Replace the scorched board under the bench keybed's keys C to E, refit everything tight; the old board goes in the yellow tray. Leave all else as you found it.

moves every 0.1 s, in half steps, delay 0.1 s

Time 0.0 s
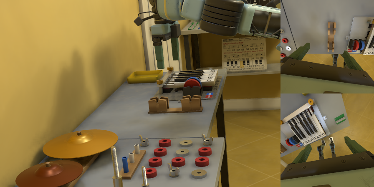C515 R560566720500600500546500589110e624522761 L513578615501600500546500589110e546535547

hold
B504498505
B516492518
B530485535
B541479548
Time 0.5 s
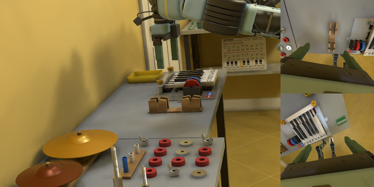C515 R552565720500600500541500591110e613522765 L511578612500600500541499591110e547535546

B546477553
B545478551
B536482542
B523489527
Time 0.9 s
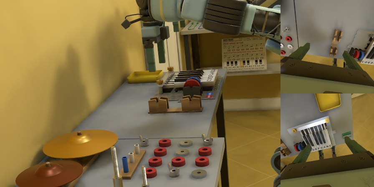C515 R526566720501600500528500596110e582522772 L502578607501600500527500596110e548535547

hold
hold
hold
hold
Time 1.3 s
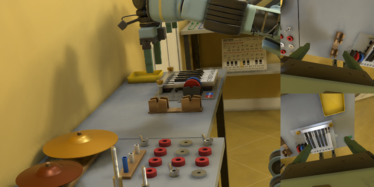C515 R524566719500600500526500597110e578522773 L502578606501600500525500597110e548535547

hold
hold
hold
R500504500500524500460 L502502508500502500460
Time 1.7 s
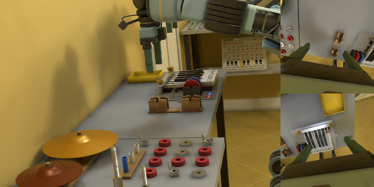C515 R524566719500600500526500597110e578522773 L502578606501600500526500597110e548535547

R497512503500550500460 L501506520500506500460
R496518507500574500460 L499508531500508500460
R496522507500592500460e507492503 L501510539500510500460
R497524507500600500460e508486500 L503512547500512500461
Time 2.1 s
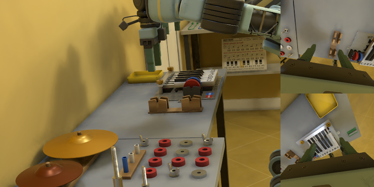C515 R524569720500600500564500577071e578522773 L502580611501600500530500595066e547535549

R497524505500604502470e506490501 L502516553500514500500
R495524505500604502500e506492501 L501516559500516500500
R496524507500604500500e506490499 L502516561500516500500
R496522507498604500500e506488499 L501516559500514500500
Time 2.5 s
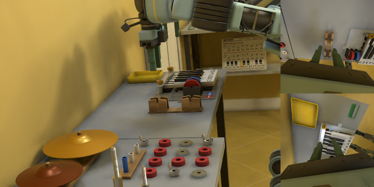C515 R523575722500600500600500501034e580519773 L503583625501600500541500591034e540534558

R495522505498604500500e503490497 L503516559500514500500
R496524507500604500500e503490495 L501516559500516502500
R496524507500604500500e503490495 L501516559500516502500
R496524507500604502500e499506504 L501516559502516500500
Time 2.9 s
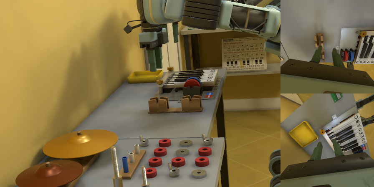C515 R522580723500600500572500430034e581517772 L503587637500600500552500586034e534533567

R496524507500606502500e497510505 L502516561502516500500
R496526507500606500500e496506501 L501516559500516500500
R495524505500604500500e495512503 L503516559500516500500
R495524505500604500500 L501516559500514502500
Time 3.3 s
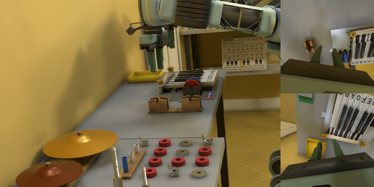C515 R521585725500600500501500400034e580520773 L504590650501600500562500579034e530534578

R496524507498604500500e497510503 L501518559500514502500
R496522507500604502500e497512505 L501516559500516500500
R497524507500606500500e496508501 L503516559500516500500
R496524507500606500500e499506502 L503516557500514500500
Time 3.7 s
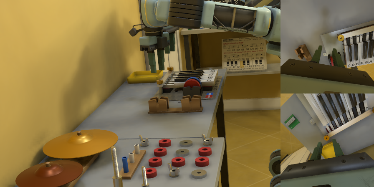C515 R520590726500600500437500422034e579521773 L504593662500600500569500572034e527535587

R496524507500604502500e497510503 L502514551500514500500
R496522507500602502500 L502512545500512500500
R497522505498596500500 L502510536500510500500
R497516503498576500500 L500506527502506501500
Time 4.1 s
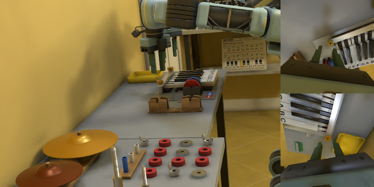C515 R519595727500600500401500488034e579523774 L505596672500600499576500565034e525536598

R497512503500552500500 L500504516502504501500
R499506502500528500500 L500502508500502500500
hold
hold
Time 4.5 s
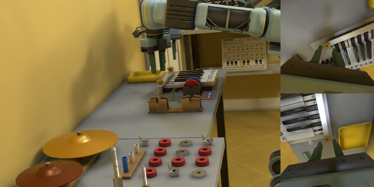C515 R519597728500600500402500522034e578522773 L505597675500600500578500563034e525537602

hold
R500518500 L501518498
R500534500 L501534496
R500538500 L501538496
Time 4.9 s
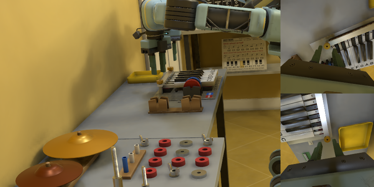C515 R519600728500600500402500521034e578523773 L505600675500600500578500563034e525538601

R498532500 L500530498e499508496
R500528500 L500526498
R500524500 L500522500
L500514500
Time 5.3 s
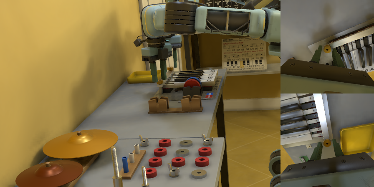C515 R519607728500600500402500521034e576526773 L505606675500600500578500563034e524541601

R500504500
L500500500
R500500500500500500480 L500500500500500500481
hold
hold
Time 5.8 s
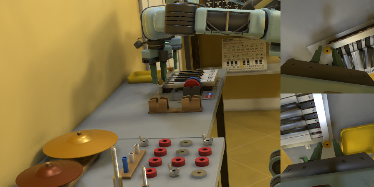C515 R519608728500600500402500521029e576527773 L505607675500600500578500563029e524542601

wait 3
R500500500500498500500
R500500500500490500500 L500500500500492500500
R500500500500450500500 L500500500500450500500
R500500500502408500500e499512506 L500500500500406500500
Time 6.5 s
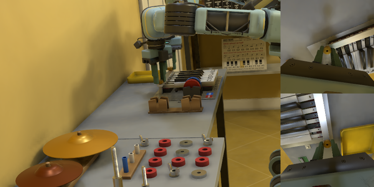C515 R519608728500600500401500514025e576528774 L506607675500600500573500568025e524542601

R500500500502388500500 L498500500502388501500
R498500500500384500500 L500500500502384501500e504482499
R498500500500382500500 L500500500502384500500
R498500500502382500500e499514506 L500500500502384500500
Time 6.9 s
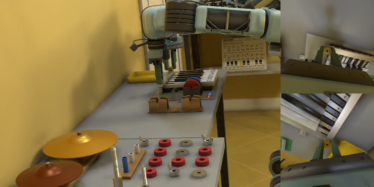C515 R519608728500600500416500445025e576531775 L505607675500600500510500600023e524539602

R498500500502384500500 L500500500502384500500
R498500500502384500500 L500500500502384500500e505480503
R498500500502384500500 L498498500502384500500
R498500500502384500500e499510502 L498498500502384500500
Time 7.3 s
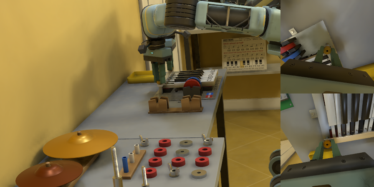C515 R519608728500600500488500401025e576534777 L506607675500600500430500572023e525536603

R498498500502384500500 L498498500502382501500
R498498499502384500500 L498498500502382501500
R498498499502384500500 L498498500500384502500
R498498499500382500500e499508502 L498498500500384502500e508476508
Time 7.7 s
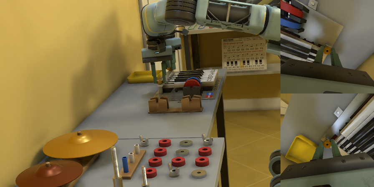C515 R519607728500600500576500435025e576539778 L506607675500600500402500481023e526532604

R498498499500384500500 L498498500500384502500
R500498498500384500500 L498498500500384502500
R500498498500384500500e500508502 L498498500500384502500e509476510
R500498498500384500500 L498498500500384502500
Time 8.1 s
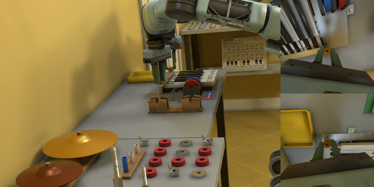C515 R519607728500600500600500505025e576540779 L506607675501600500441500419023e527529605

R500498498500382500500 L498498500500382502500
R500498500500382500500e500508502 L498498500500384502500e512472516
R500498500502384500500 L498498500500384502500
R500498500502384500500 L498498500500384502500
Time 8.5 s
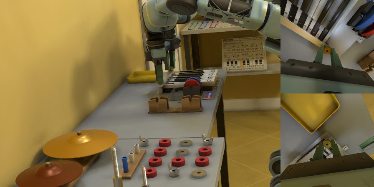C515 R519607728500600500560500580025e576542779 L506607675501600500524500403023e529524608

R500498500502384500500e500506502 L498498500500384502500
R500498500502392500500 L498498500500392502500
R500498500502432500500 L498498500500432502500
R500498500502474500500 L498498500500474502500
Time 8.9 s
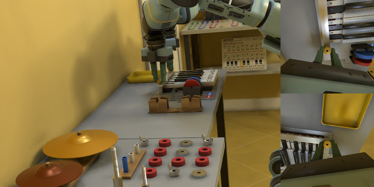C515 R519607728500600500480500598025e576544780 L506607675501600500589499454023e532518611

hold
hold
R500498500502502500510 L498498500500502502510
R500498500502510500507 L498498500500510502509e496508491
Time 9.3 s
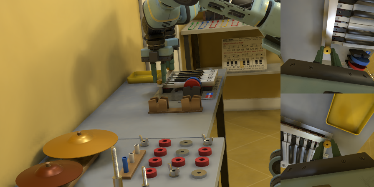C515 R519607728500600500469500595025e576544780 L506607675501600500594499465023e533518612

R500500500500550500500 L500500500500550502500e476546469
R500502502500592500500 L502502500500594500500e469566456
R500500500500612500500e501484498 L498502499500612500500
R500500500500616500500 L498500500500616500500
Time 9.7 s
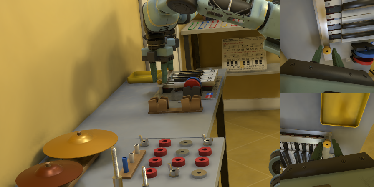C515 R519607728500600500504500600032e576544780 L506607675500600500575500434032e529526606

R500500500500616500500 L502500501498616500500
R502502500500616500500 L502500500498616500500
R500500500499616502500e502490500 L500500498500616500500
R500500500499616502500 L500500500500616500500
